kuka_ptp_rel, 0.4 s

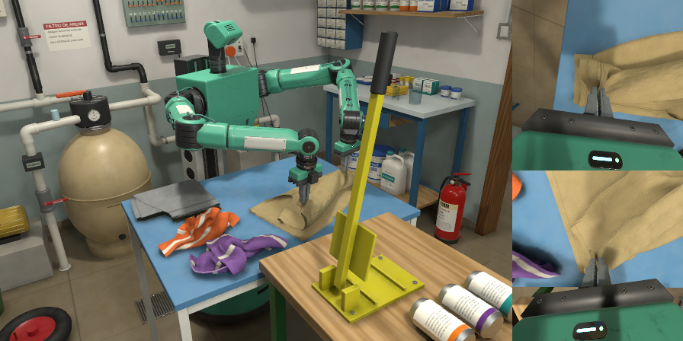R joints 94 35 -99 76 -82 87 -130, 690 -240 928, -9 1 -100, 17 99 0, 5. L joints 102 22 -115 82 108 -76 45, 641 106 902, -10 2 -100, -17 -99 0, 4. Torso joints 595. Base. Camera 1413 -1238 1586, -63 67 -41, 74 67 -5

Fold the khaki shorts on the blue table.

R: PTP_REL {A1 3.20, A2 2.26, A3 1.82, A4 5.32, A5 4.92, A6 6.38, A7 3.52}
R: GRIP(0.0)
L: PTP_REL {A1 1.79, A2 0.41, A3 0.46, A4 0.94, A5 5.05, A6 -5.35, A7 -0.39}
L: GRIP(0.0)
